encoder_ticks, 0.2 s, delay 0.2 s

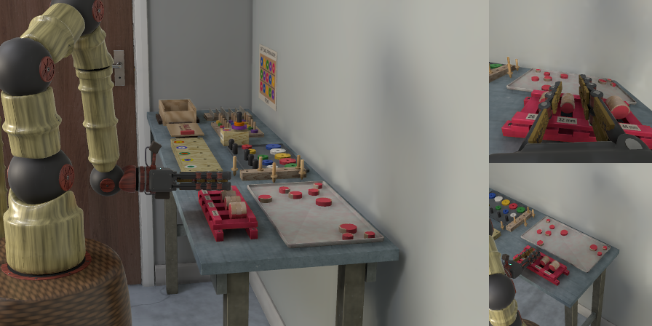R joints -43 -9 63 118 -118 83 -18, 492 102 90, 95 -31 -6, -29 -94 19, 35. Torso joints 81. Base. Camera -275 -1408 600, 47 84 -27, 88 -48 1
1555,1945,2766,3388,706,2992,1843,35,81,0,0,2048

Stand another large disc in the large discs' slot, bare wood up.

1722,1829,2697,3379,729,2711,2102,47,81,0,0,2048
